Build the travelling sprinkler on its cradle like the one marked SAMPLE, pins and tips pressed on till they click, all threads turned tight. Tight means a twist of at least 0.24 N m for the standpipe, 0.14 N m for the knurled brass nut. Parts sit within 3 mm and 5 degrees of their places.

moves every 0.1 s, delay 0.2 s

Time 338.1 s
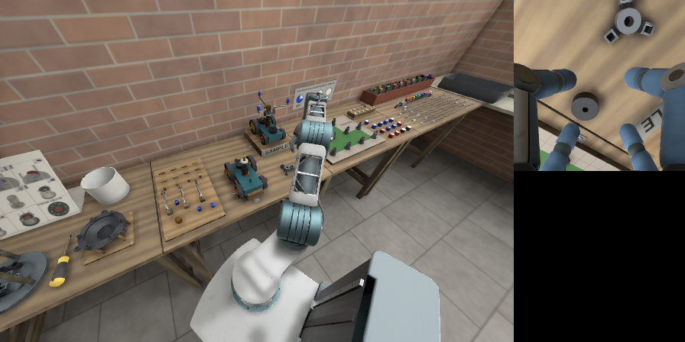C547 R564652436499600505461496592073t500454658i547500658m500547658r453500658e546582362 E446546

R515517518503501497500t500502499i496500499m500497499r503500499
R508513509t500499500i499500500m500499500r499500500
Rt500497501m500503501r496500501
Ri502500501r497500501
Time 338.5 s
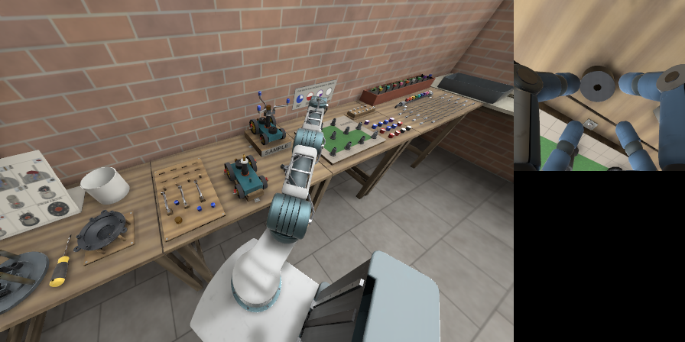C547 R573659446503600508462494592063t500459656i541500656m500541656r460500656e547597372 E446546

hold
hold
R500504501
R501509501
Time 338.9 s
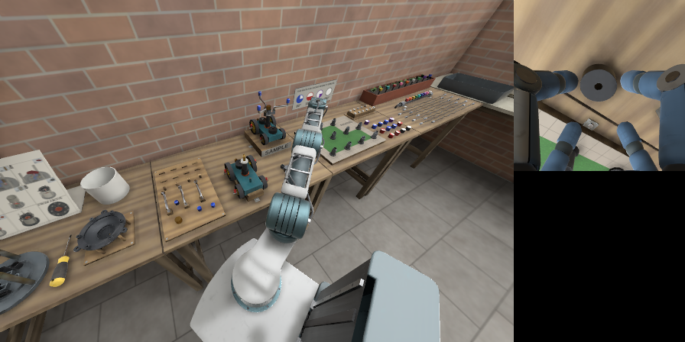C547 R574660447504600509462493592068t500456657i544500658m500543657r456500657e547599373 E446546

R501517502
R502523503
R501526502
R500524501e503509500
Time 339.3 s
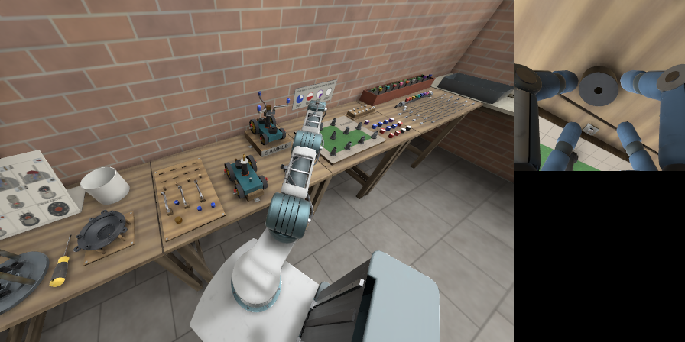C547 R574665447504600508463493592068t500456657i544500658m500543657r456500657e547600374 E446546

R500518500e503507499
R501511500e502504499
Re500501501
hold
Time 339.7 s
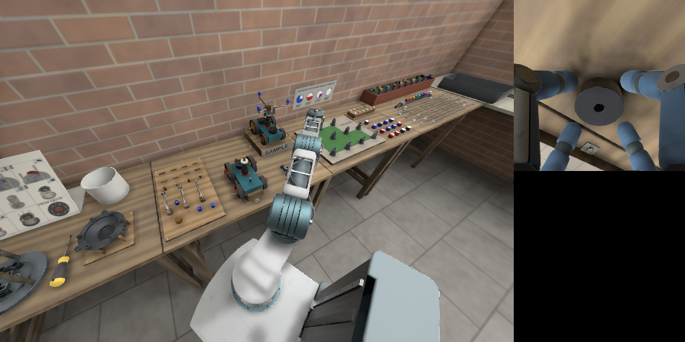C547 R574675448504600509463493593068t500456657i544500658m500543657r456500657e548605374 E446546

R500500500
hold
Rt500506500i494500500m500495500r506500500
Rt500503499i494500499m500496499r505500499
R500500499t500515495i476500492m500477493r523500493
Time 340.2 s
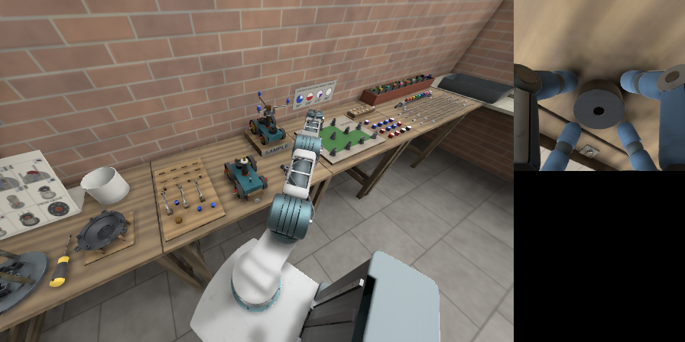C547 R574675448504600509463493592068t500456657i544500658m500543657r456500657e548605374 E446546

Rt500528488i458500479m500459480r541500480
Rt500535482i450500467m500450468r550500468
R500499500t500531484m500455470
Ri454500469m500456471
